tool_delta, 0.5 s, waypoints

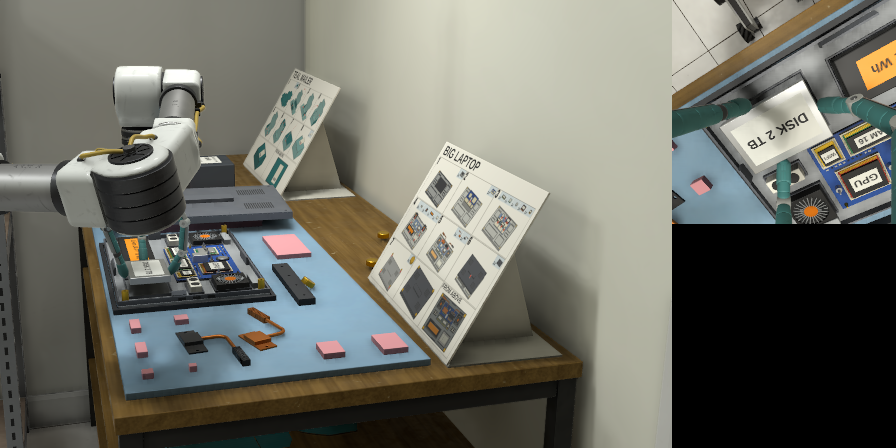R -311 494 1519, 0 100 1, 68 -1 73, 74, tips 0 -43 199, 38 21 199, -38 22 199. Base. Camera 553, 0 27 96, 100 -1 0

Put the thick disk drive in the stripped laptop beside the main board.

R501499519500500500485t500507499i493495499m509495498 B500500500
